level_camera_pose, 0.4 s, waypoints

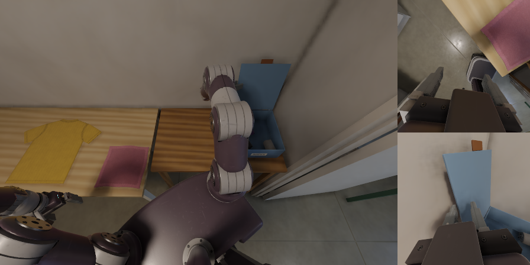R 221 584 680, 81 24 54, 59 -20 -79, 33. L -537 687 65, 1 100 1, 80 -1 60, 94. Base. Head -33 58. Camera 869, 0 85 53, 100 0 0
R555646420581524554559480421033 L366672266501600501580499560094 B500500500 E500500

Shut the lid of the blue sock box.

R558646421581523554558482420033 L366672266500600500580500560094
